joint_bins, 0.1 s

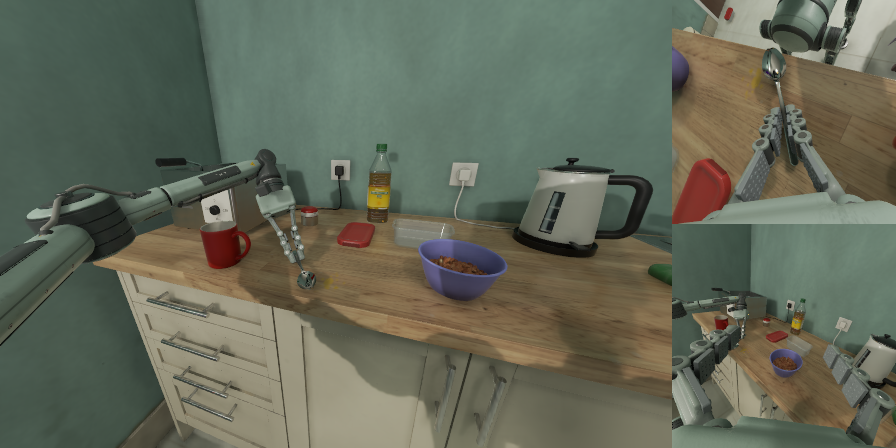R joints 30 69 44 138 -72 70 26, 362 -223 1235, 76 65 -7, 64 -76 -6, 116. L joints 97 46 -85 61 -53 110 -122, 579 258 943, -34 -50 -80, -57 78 -24, 8. Torso joints 287. Head 17 20. Camera 157 28 1188, 90 28 -34, 30 -95 0

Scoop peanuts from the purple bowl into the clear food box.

128 128 128 128 128 128 128 255 133 127 129 126 129 132 137 0 128 128 128
